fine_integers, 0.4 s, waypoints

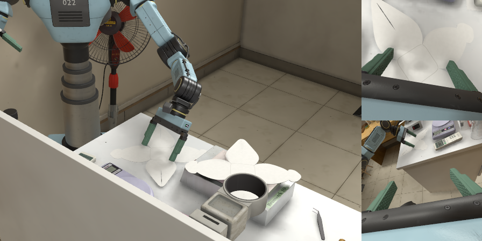R 427 -183 239, 42 76 -50, 78 -58 -23, 110. L 650 290 18, 39 -45 -80, -76 -65 0, 110. Camera 1881 173 891, -84 12 -53, 12 99 4
42678,-18288,23860,-21093,-8871,-10368,11000,65016,28963,1838,25043,-11539,8275,10980

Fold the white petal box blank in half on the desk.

42695,-18280,23848,-21095,-8871,-10367,11000,65160,28992,749,25044,-11540,8282,10980
